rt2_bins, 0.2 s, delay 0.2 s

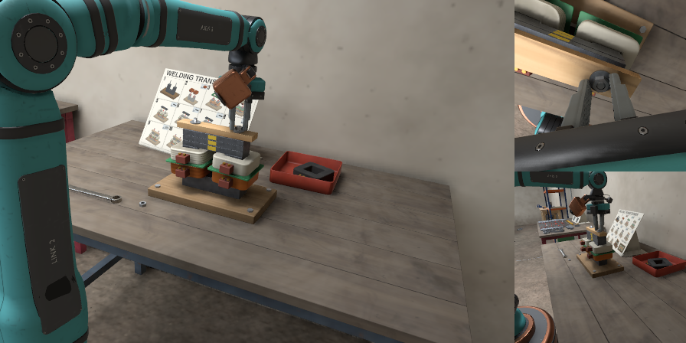R 615 5 224, -1 0 -100, 69 -73 -1, 24. Camera -224 -523 520, 81 44 -39, 51 -86 8

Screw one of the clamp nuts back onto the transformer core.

0 129 128 129 129 127 214 200
